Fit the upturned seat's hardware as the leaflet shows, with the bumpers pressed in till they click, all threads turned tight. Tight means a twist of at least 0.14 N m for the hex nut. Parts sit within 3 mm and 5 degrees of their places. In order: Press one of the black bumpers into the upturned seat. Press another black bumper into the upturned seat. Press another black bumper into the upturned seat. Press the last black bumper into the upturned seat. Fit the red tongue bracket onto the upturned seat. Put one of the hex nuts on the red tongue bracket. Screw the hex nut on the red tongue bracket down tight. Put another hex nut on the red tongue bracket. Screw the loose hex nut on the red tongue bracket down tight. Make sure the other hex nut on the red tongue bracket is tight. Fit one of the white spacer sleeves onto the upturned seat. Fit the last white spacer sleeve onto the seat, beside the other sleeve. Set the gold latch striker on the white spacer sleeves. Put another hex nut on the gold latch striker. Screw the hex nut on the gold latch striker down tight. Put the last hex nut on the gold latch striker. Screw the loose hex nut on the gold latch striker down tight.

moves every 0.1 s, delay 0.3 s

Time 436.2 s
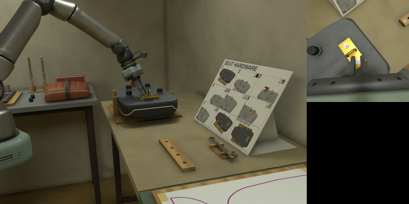C514 R486571572542590486467500406012e394472540

R500501500500500500510
R500501500500500500509
hold
hold
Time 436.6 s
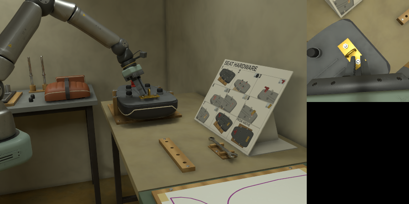C514 R486571572542590485465500406013e394473541

R500499500501500504500
R500498500503500510500
R500498500505500516500
R497500501507500523500
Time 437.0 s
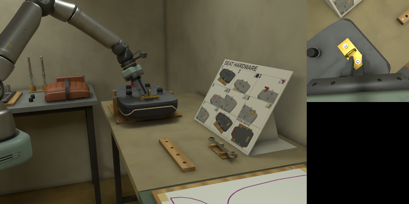C514 R486571572541590485465500406021e394473541

R496502502507496524500
R498502501506490520500
R498501501503483513500
R499500500501478506500
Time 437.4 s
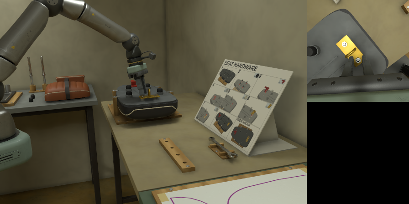C514 R485571572515599494466499406021e405473534

R499500501500469501500
R500501500500458500500
R500500500500450500500
R500500500500448500500
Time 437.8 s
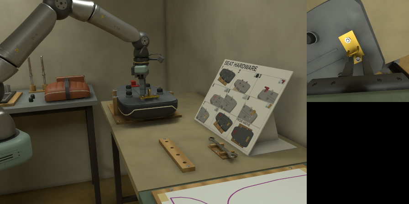C514 R485571572500600499495499400021e414477529

R500500500500448500500
R500500500500448500500
R500500499500448500500
R500500500500448500500
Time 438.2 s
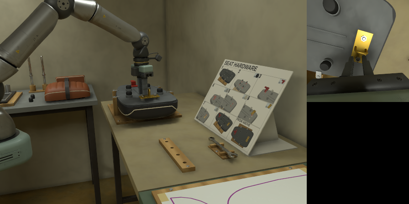C514 R485571572500600500565499424021e417476525

R500500500500447500500
R500500500500448500500
R500501500500448500500
R500501500500448500500
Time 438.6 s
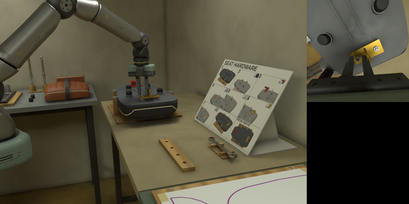C514 R485571572501600500600499494021e420476519

R500500500500451500500e511505487
R500501500500457500500
R500503500500467500500
R500503500500477500500
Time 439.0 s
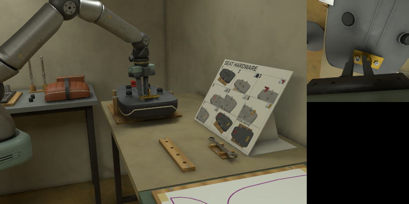C514 R485571572500600500574500567021e424478514

R500501500500487500479
R500500500500495500500
hold
hold
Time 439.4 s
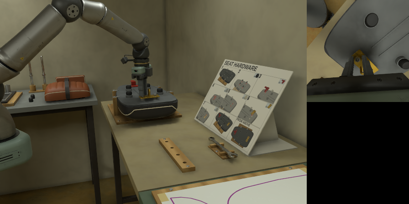C514 R485572572500600500537500593018e427480511

R500500501501510500500
R500500501501527500500
R500500501500541500500
R500500501500548500500
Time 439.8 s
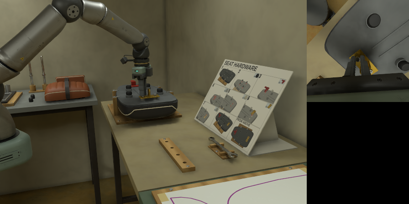C514 R485572572500600500536500593012e428480510

R500500501500551500500
R500500501500553500500
R500500501500553499500
R501500501500553499500
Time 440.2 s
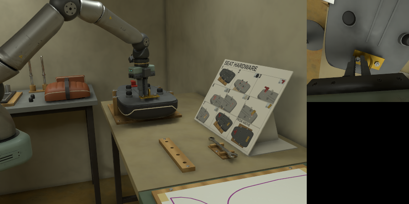C514 R485572572500600500585500553012e425478514

R501500501500552500500
R501500501500552500500
R501500501500553499500
R501500501500553499500
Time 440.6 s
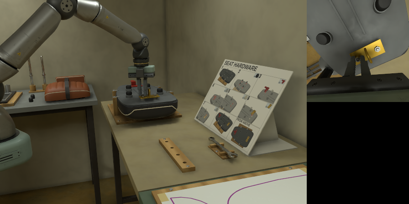C514 R484572572500600500597500475012e421477519

R501500501500552499500
R501500501500553499500
R501500501500549500500
R501500501500543500500
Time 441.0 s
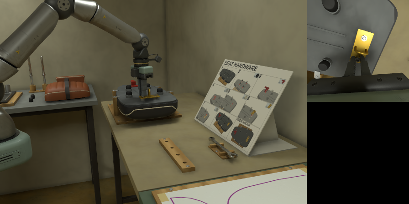C514 R484572572500600500550500413012e417477524

R502500500500534499500
R501500500500523499500
R501500500500514500510
R501500500500506500508
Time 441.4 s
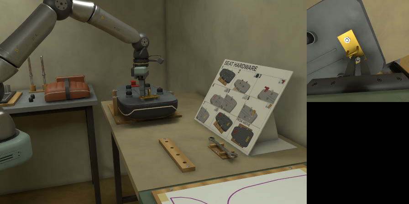C514 R484572572500600499482499402012e414477529

hold
hold
R501499500500490500500
R501497500500473500500
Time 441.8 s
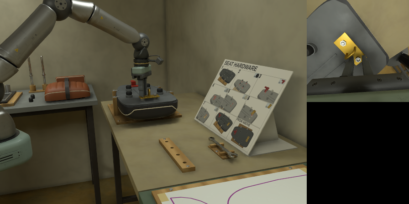C514 R485572572500600500465500406020e413477531

R500497499500459500500
R500498500500452500500
R500500500500449500500
R500500500500448500500
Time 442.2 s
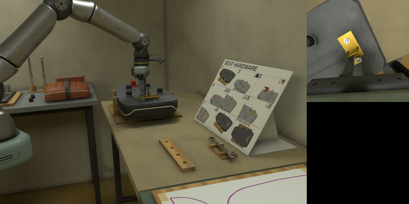C514 R485571572500600500492500400020e414477529

R500500500500448500500
R500500500500448500500
R500500500500448500500
R500500500500448500500
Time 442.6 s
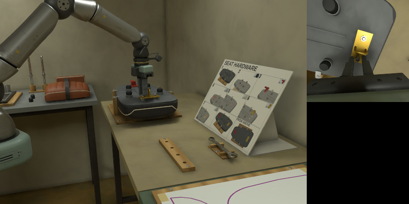C514 R485571572500600500565500424020e417476525

R500500500500448500500
R500500500500448500500
R500501500500448500500
R500501500500448500500
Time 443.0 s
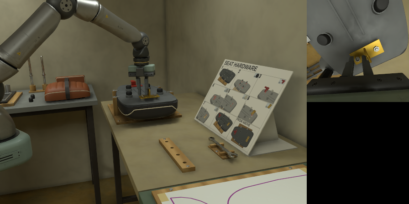C514 R485571572501600500600499494020e420477520

R500500500500451500500e511504486
R500501500500457500500
R500503500500467500500
R499503500500477500500
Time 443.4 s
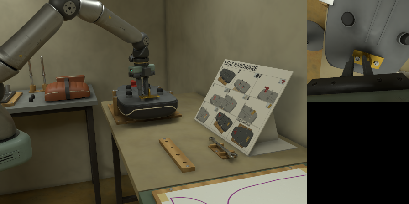C514 R485571572500600500574500567020e424478515

R500501500500487500480
R501500500500495500500
hold
hold
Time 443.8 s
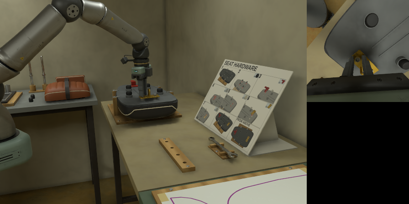C514 R484572572500600500537500593020e427480511

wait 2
R500501501501518500500
R500501501501537500500
R500501501500546500500
R500501501500550500500
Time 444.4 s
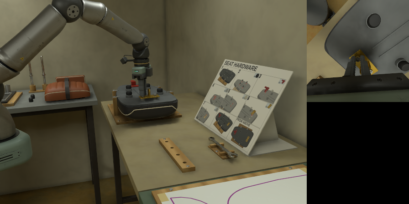C514 R485572572500600500538500593012e428480510

R500501501500553500500
R500501501500553500500
R500501501500553500500
R501501501500553500500
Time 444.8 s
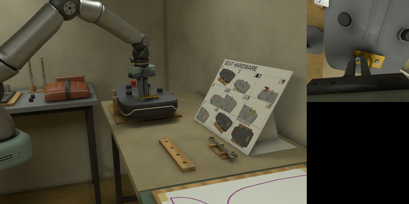C514 R485572572500600500589499545012e424478514

R501501501500553500500
R501501501500553500500
R501501501500553500500
R501501501500552499500
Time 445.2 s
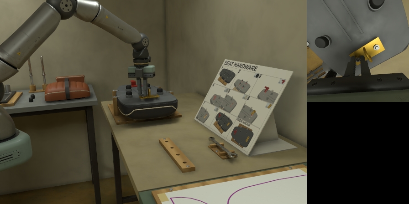C514 R484572572500600500594500466012e420477520

R501501501500552499500
R501501501500552500500
R501501500500547500500
R501501500500539499500
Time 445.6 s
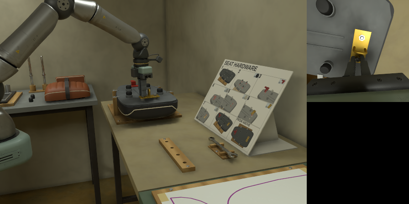C514 R484572572500600499541499409012e417477525

R501501500500529499500
R501501500500518500510
R501501500500509500508
hold
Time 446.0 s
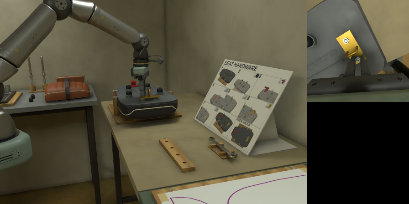C514 R484572572500600499477499403012e414477530

hold
R500499500500497500500
R500497500500482500500
R500496500500465500500
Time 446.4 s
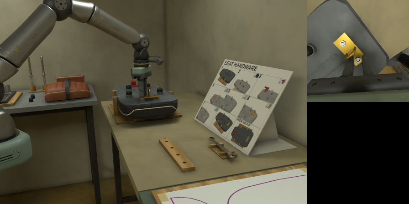C514 R484573572500600500465499406020e413477531

R500497500500455500500
R501499500500450500500
R500500500500448500500
R500500500500448500500
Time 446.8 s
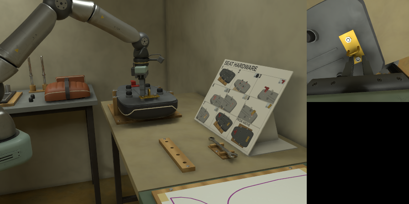C514 R485571572500600499501499400020e414477529

R500500500500448500500
R500501500500448500500
R500501500500448500500
R500500500500448500500
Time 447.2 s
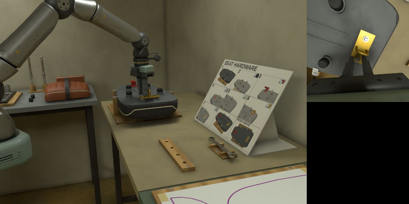C514 R485571572500600500572499431020e417476524

R500500500500448500500
R500500500500447500500
R500500500500448500500
R500500500500449500500
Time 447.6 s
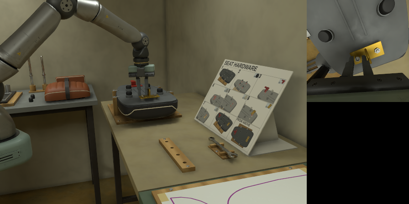C514 R485571572501600500600499504020e421477519

R500501500500454500500
R500502500500461500500
R500503500500472500500
R500503500500483500480
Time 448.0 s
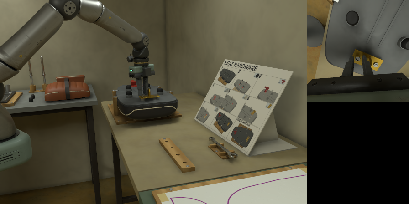C514 R485571572501600500568499574020e424478514

R500501501500491500500
hold
hold
R500500501500504500500
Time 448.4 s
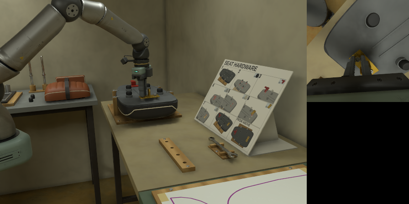C514 R485573572500600500536500593012e427479511

R500500501500519500500
R500500501501535500500
R500500501501545500500
R500500501500550500500e493497508
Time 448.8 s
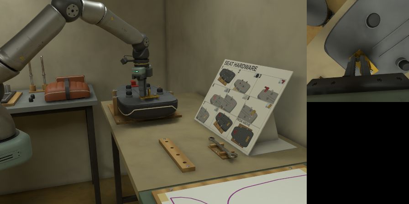C514 R485573572500600500540500592012e427479511

R500500501500552500500
R500500501500553500500
R501500501500553500500
R501500501500552500500
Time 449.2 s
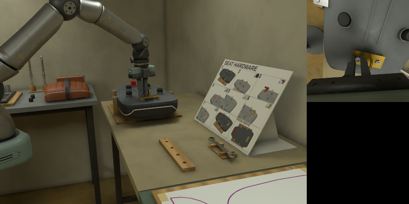C514 R485573572500600500589500545012e424478515

R501500501500553500500
R501500501500553499500
R501500501500552499500
R501500501500552499500
